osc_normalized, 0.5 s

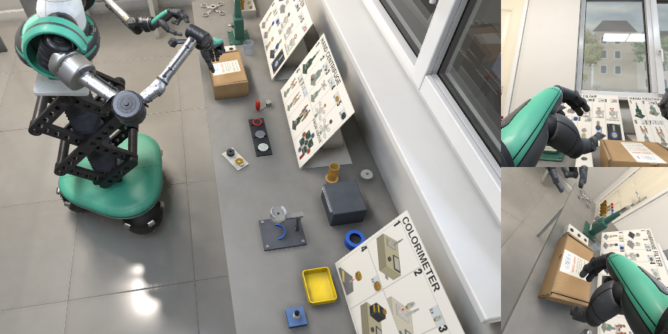R 549 -103 940, 19 -5 -98, 23 97 -1, 50, tips 15 14 124, 24 79 125, 6 79 125, -10 40 66, -22 39 60. L 444 167 936, 78 -54 -32, -56 -36 -75, 45, tips 15 -17 125, 24 -76 125, 7 -77 125, -10 -40 66, -22 -39 59. Base. Camera 500 -1396 1933, 9 61 -78, 99 -15 -1

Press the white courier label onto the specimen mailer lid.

[-0.018, -0.067, 0.040, 0.000, 0.000, 0.000, -0.04, 0.000, 0.000, 0.000, 0.000, 0.000, 0.000, 0.000, 0.000, 0.000, 0.000, 0.000, 0.000, 0.000, 0.000, 0.000, 0.000, 0.000, 0.000, 0.000, 0.000, 0.000, 0.07, 0.000, 0.000, 0.000, 0.000, 0.000, 0.000, 0.000, 0.000, 0.000, 0.000, 0.000, 0.000, 0.000, 0.000, 0.000, 0.000, 0.000, 0.000]
